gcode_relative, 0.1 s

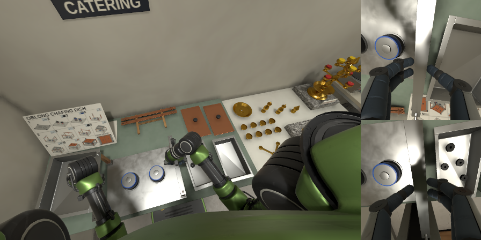R 307 -48 178, 1 -3 -100, -1 -100 3, 24, tips 0 -22 145, 12 19 146, -12 20 145. L 308 354 179, 1 -3 -100, 1 100 -3, 24, tips 0 20 145, 12 -21 146, -12 -21 146. Base. Camera 98 -17 930, 51 -13 -85, -25 -97 0

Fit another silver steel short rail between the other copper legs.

T1 G91 G1 X0.0 Y0.0 Z0.0 A0.0 B0.0 C0.0 S27.9
T2 G91 G1 X0.0 Y0.0 Z0.0 A0.0 B0.0 C0.0 S27.9
